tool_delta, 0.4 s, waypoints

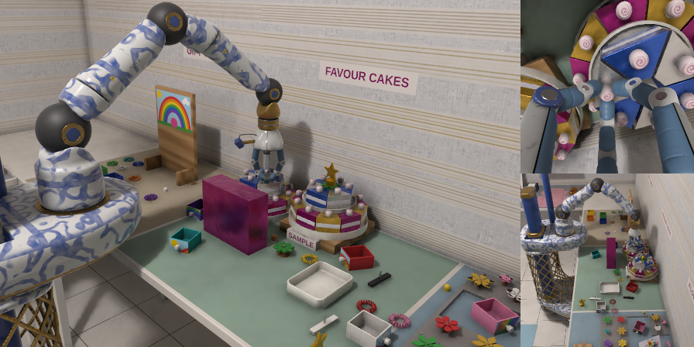R 30 491 1244, 1 100 1, 9 -1 100, 13, tips 0 -15 146, 13 7 146, -13 7 146. Base. Camera 1391, 1 36 93, 100 -2 0

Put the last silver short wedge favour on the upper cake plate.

R500500499500500500506t500496500i502501500m497501500 B500500500
